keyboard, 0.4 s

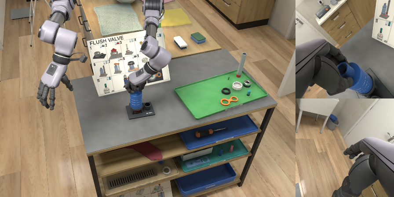R -338 757 816, 0 100 0, -52 0 -85, 96, tips 15 -12 123, 26 105 124, 5 106 125, -16 106 122, -40 102 103. L -55 914 1036, -4 100 2, 99 3 15, 23, tips 15 -30 123, 22 -69 125, 5 -67 124, -12 -43 56, -28 -40 50. Base. Camera 1916, 0 68 73, 100 0 0

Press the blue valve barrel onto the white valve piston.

L> d1 f8 w3 x15 thumb -1 2 1 index 0 -1 1
